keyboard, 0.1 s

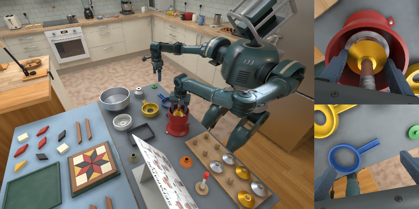R -22 567 1013, -1 100 0, -29 0 96, 110. L 106 627 691, 0 100 1, -96 -1 28, 63. Base. Camera 779, -2 64 77, 100 4 0

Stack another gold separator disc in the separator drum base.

L> f1 z15
